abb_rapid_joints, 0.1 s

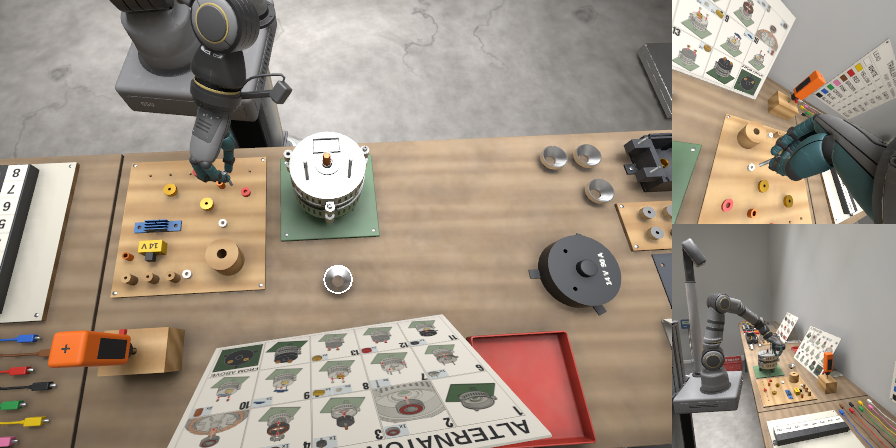R joints -13 4 35 120 -48 55 101, 386 205 174, 1 0 -100, 90 -43 1, 3, tips 13 31 104, 20 46 105, 5 47 106. Torso joints 571. Base. Camera 642 403 674, -35 -2 -94, -10 100 1
MoveAbsJ [-12.9,4.1,34.9,120.0,-48.2,55.4,101.2], vmax, fine, tool0;
g_MoveTo 2.6;
Set_thumb [13.0,31.2,104.3];
Set_index [20.4,46.2,105.1];
Set_middle [5.0,46.5,105.5];
Set_torso [570.9];
Set_base [0.0,0.0,0.0];

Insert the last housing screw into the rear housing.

MoveAbsJ [-19.4,5.5,40.0,116.7,-46.5,62.6,105.4], vmax, fine, tool0;
g_MoveTo 0.3;
Set_thumb [12.9,32.5,103.9];
Set_index [20.2,45.6,104.9];
Set_middle [4.9,44.8,105.3];
